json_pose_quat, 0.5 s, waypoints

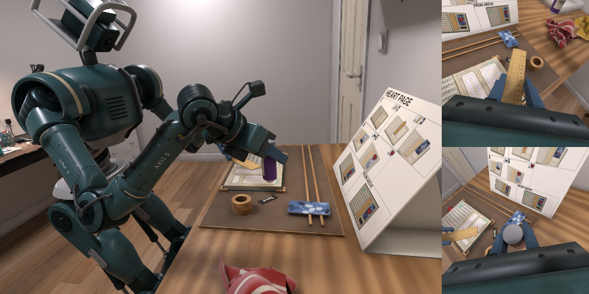R 603 -223 197, 55 55 -64, 71 -71 0, 29. L 466 -5 118, 56 -53 -64, -69 -73 0, 38. Base. Camera 641 -740 399, -27 91 -32, 96 25 -11
{"right": {"position": [0.603, -0.223, 0.197], "rotation": [0.165, -0.836, -0.344, -0.394], "gripper": 0.029}, "left": {"position": [0.466, -0.005, 0.118], "rotation": [0.158, 0.842, -0.333, 0.394], "gripper": 0.038}, "base": [0.000, 0.000, 0.000]}

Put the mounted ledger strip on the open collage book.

{"right": {"position": [0.603, -0.222, 0.197], "gripper": 0.019}, "left": {"position": [0.476, 0.046, 0.104], "rotation": [0.049, 0.899, -0.109, 0.420], "gripper": 0.030}}
